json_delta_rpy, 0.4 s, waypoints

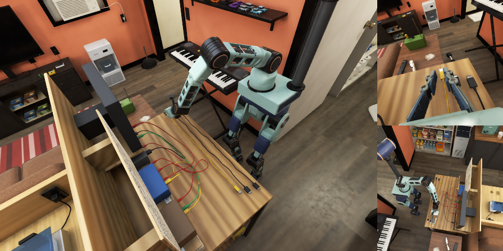R 470 -360 54, -2 -76 -65, -100 2 1, 23. Base. Camera 800 487 889, -32 -58 -74, -80 59 -11

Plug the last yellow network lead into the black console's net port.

{"arm": {"position": {"x": -0.6, "y": -4.7, "z": -29.9}, "rotation": {"roll": 0.0, "pitch": 0.0, "yaw": 0.5}}}
